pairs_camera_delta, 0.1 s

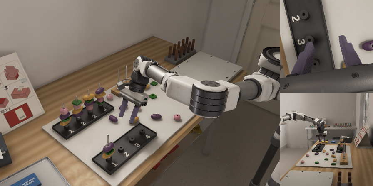R -53 98 1075, -32 91 25, -76 -40 51, 45. Base. Camera 1643, 5 -81 -58

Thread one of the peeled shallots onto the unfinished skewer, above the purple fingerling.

position x=+15 y=-23 z=+45 rotation rx=+0.1 ry=+0.0 rz=-0.1 | base forward=+0 left=+0 turn_left=+0.0
